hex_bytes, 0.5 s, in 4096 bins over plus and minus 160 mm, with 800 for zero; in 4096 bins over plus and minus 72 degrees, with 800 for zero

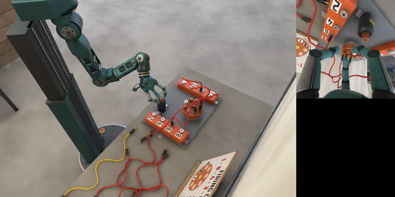R -11 992 825, 51 83 -22, 52 -9 85, 37, tips 0 -27 152, 23 13 153, -23 13 152. Base. Camera 1180, -6 77 64, 100 8 0

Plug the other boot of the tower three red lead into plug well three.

9A644679D9949FA60CC0D800800800800800800800800800800800800
